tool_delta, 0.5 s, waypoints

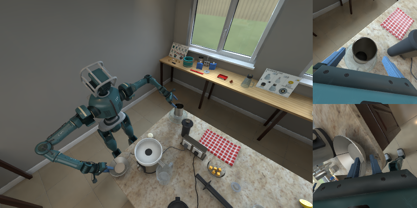R -408 1124 399, 56 80 22, -75 60 -29, 30. L 180 941 991, 67 74 -12, -19 0 -98, 110. Base. Camera 1161, -2 69 72, 100 3 0

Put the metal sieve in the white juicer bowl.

R500501508500500500500 L500500500 B500500500
